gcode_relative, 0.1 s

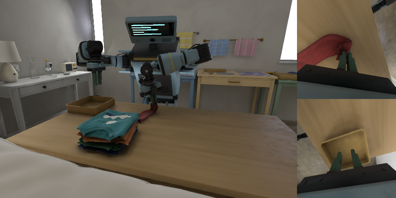R 517 -244 174, 0 -1 -100, 100 -10 0, 28. L 463 97 59, -17 17 -97, -65 72 24, 5. Base. Camera 1383 343 354, -92 -28 -27, -29 96 0

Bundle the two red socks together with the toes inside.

T2 G91 G1 X3.5 Y-3.7 Z2.1 A1.6 B1.4 C2.0 S0.0
